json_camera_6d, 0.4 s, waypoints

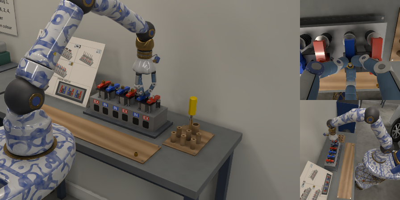R -28 -34 1461, -4 90 43, 42 40 -81, 8, tips 0 -12 146, 11 4 146, -9 7 146. Base. Camera 737, 4 -90 -43
{"arm": {"position": [-0.028, -0.034, 1.461], "rotation": [0.907, -0.146, 0.396, 0.420, 0.403, -0.813], "gripper": 0.008, "thumb": [0.000, -0.012, 0.146], "index": [0.011, 0.004, 0.146], "middle": [-0.009, 0.007, 0.146]}, "base": [0.000, 0.000, 0.000]}

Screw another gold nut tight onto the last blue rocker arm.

{"arm": {"position": [-0.028, -0.034, 1.461], "rotation": [0.931, -0.121, 0.345, 0.364, 0.411, -0.836], "gripper": 0.000, "thumb": [0.000, 0.000, 0.140], "index": [-0.006, -0.003, 0.136], "middle": [0.003, -0.005, 0.137]}, "base": [0.000, 0.000, 0.000]}
